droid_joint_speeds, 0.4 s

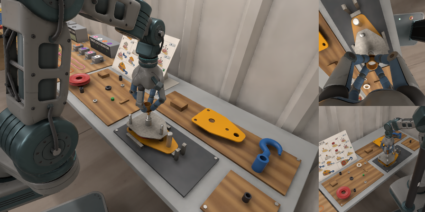R joints 52 -80 11 110 -1 59 -102, 471 38 134, -1 1 -100, -65 76 1, 27, tips 0 -22 157, 23 0 157, 0 23 158, -23 0 157. Torso joints 579. Base. Camera 252 -461 540, 38 70 -60, 90 -44 5

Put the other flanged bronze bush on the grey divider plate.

[0.02, 0.03, 0.02, 0.01, 0.00, -0.04, -0.05, 0.93, 0.000, 0.000, 0.000, 0.000, 0.000, 0.000, 0.000, 0.000, 0.000, 0.000, 0.000, 0.000, 0.000, 0.000, 0.000, 0.000]
